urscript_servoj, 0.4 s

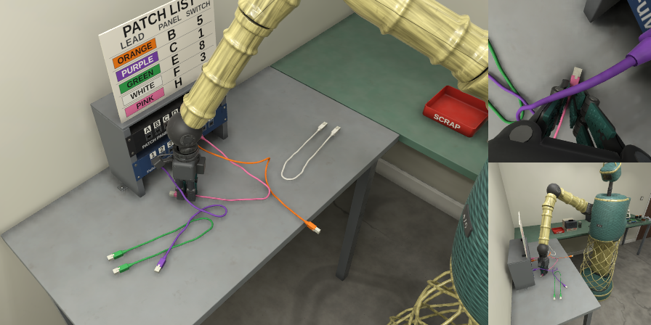R joints 119 11 13 91 -33 -29 21, 824 -212 20, 7 2 -100, 7 -100 -1, 12. Torso joints 720. Base. Camera 496 615 1029, 14 -68 -72, -98 -18 -2
servoj([2.0807, 0.1911, 0.2206, 1.5834, -0.5732, -0.5035, 0.3630])
rq_move(227)
set_torso([0.720])
set_base([0.000, 0.000, 0.0000])

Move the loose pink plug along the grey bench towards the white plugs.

servoj([2.1925, 0.1945, 0.1646, 1.7672, -0.5814, -0.4203, 0.3879])
rq_move(255)
set_base([0.000, 0.000, -0.0001])
